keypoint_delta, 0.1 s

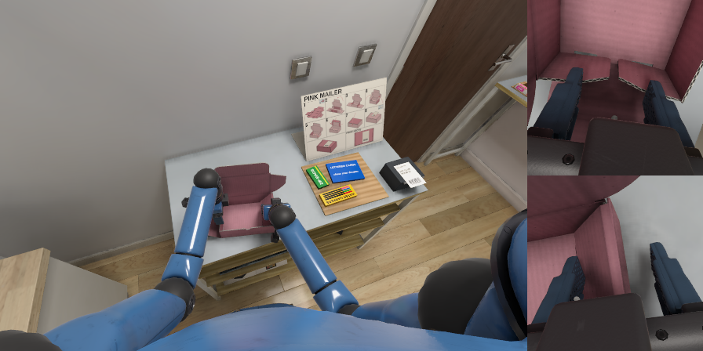R 35 838 424, -10 81 58, 99 4 11, 65. L -166 809 384, 1 100 0, 11 0 -99, 60. Base. Head -8 56. Camera 887, 0 82 57, 100 0 0

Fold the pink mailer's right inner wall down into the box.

R498511506511503503502498502 L499505502501500493500501502 B500500500
